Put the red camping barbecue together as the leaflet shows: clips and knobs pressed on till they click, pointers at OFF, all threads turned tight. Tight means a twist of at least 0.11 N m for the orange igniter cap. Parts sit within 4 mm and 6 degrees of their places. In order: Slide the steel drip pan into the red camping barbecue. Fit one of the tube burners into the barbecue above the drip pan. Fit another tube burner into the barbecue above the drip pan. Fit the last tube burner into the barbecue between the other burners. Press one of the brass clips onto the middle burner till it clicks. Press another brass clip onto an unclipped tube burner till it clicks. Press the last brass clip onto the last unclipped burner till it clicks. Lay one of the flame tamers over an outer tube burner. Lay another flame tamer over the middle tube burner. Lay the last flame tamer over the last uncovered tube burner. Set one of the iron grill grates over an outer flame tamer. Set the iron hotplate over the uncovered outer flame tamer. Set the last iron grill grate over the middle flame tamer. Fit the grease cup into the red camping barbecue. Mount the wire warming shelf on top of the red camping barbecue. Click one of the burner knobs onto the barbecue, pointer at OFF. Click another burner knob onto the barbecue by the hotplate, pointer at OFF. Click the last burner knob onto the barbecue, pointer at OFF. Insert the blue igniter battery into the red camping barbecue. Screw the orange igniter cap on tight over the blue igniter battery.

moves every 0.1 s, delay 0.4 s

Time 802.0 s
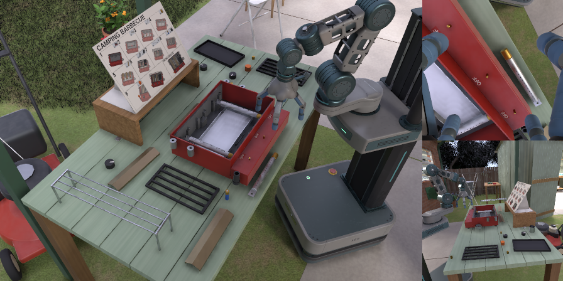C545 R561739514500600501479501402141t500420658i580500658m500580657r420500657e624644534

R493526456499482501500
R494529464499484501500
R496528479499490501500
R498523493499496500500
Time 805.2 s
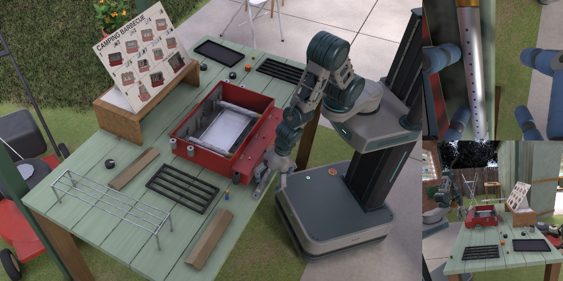C545 R556788484488599507525510404094t500440657i554500657m500553657r446500658e584656495

R497500502502500504500t500512500i488500500m500489500
R496500502502500504500t500513500i489500500m500489500
R496500502502500503500t500512500i495500500m500495500
R497500502t500499499i496500500m500496500
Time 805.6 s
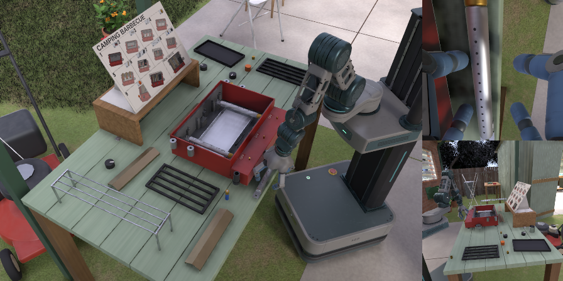C545 R554788485484598510524513404072t500453658i543500657m500544657r447500657e585656493

Rt500503499i496500499m500496499r505500500
Rt500511496i482500494m500483494r520500497
Rt500520493i474500488m500475489r529500492
Rt500523489i466500481m500468482r536500486
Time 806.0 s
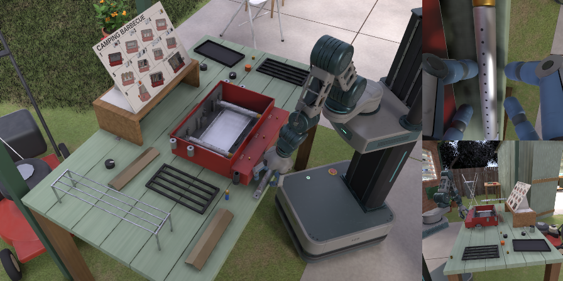C545 R553788486479597512524517405048t500467658i532500657m500533657r448500657e586657491

Ri468500481m500472484
Rt500516492m500481490r516500494
Rt500516492i472500483r513500495
Ri472499483m500483490
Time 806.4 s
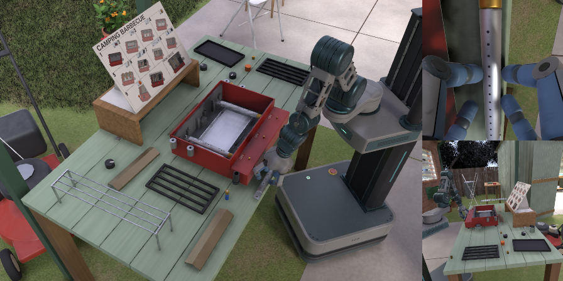C545 R553788486480597512524517404026t500475654i526500656m500520653r468500654e586657491

R500500500500500500500i472499483r513499495
hold
Ri473499483m501483490r513499495
R500494500i473498483m501483490r513498494
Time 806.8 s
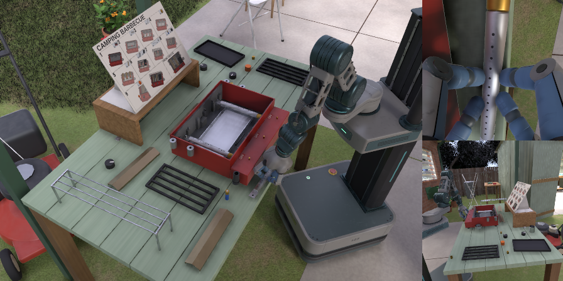C545 R552788486479597512523517404023t500476654i523500655m500518652r473500652e586657492

R500481500t500517491i473498483m501483490r513498494
R499466500500500499500i473498484m501483491r512498495
R497454499i473498484m501483491r512498495
R494448497498503499500i473497483m501483491r512497495
R491446495497509499500i473497483m502483490r512497495e529484526
